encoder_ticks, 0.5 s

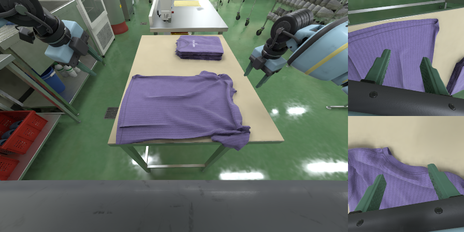R joints 110 44 -72 73 -105 96 95, 631 -355 948, 12 -6 -99, -92 -39 -9, 70. L joints 149 53 -114 101 -84 67 120, 585 286 1043, 39 -11 -91, 87 -26 41, 50. Torso joints 396. Base. Head 0 55. Camera 190 0 1289, 57 0 -82, 0 -100 0
3302,2544,1226,2884,853,3139,3127,70,3744,2652,748,3199,1094,2812,3411,50,396,0,0,2048,2048,2674

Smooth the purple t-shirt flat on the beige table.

3284,2491,1235,2730,871,3144,3224,70,3744,2652,748,3199,1094,2812,3411,50,396,0,0,2048,2048,2674
